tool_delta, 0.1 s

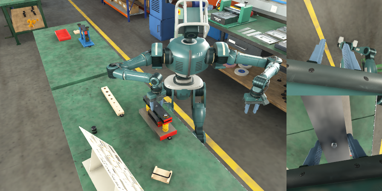R 49 928 1096, 0 100 -1, 89 0 46, 56. L 607 917 1019, 0 100 0, -100 0 2, 40. Base. Camera 1067, -2 61 80, 100 4 0

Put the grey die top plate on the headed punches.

R500500496500500500490 L500500499 B500500500
